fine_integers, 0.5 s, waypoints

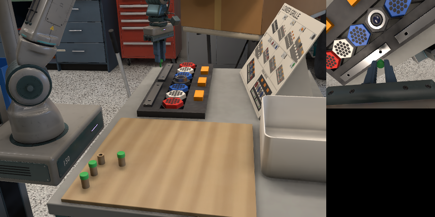R 338 403 928, 0 0 -100, -50 -86 0, 16. Camera 624 -800 1276, -21 89 -41, 98 21 -5
33843,40320,92848,30293,-8211,-18,1561

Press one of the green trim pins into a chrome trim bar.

34126,52664,91916,30315,-8189,54,0
